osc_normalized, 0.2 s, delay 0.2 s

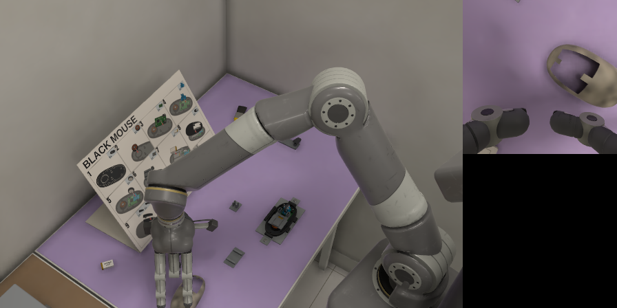R 506 284 70, 0 0 -100, -71 70 0, 19, tips 0 -22 158, 30 119 162, 0 20 160, -30 125 157. Base. Camera -78 694 1220, 47 -48 -74, -72 -70 0

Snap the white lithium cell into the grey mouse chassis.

[0.131, 0.237, -0.034, -0.012, 0.002, 0.162, 0.76, 0.000, 0.000, 0.000, 0.000, 0.017, -0.014, 0.000, 0.000, 0.000, 0.000, 0.000, 0.000, 0.000, 0.000, 0.000]
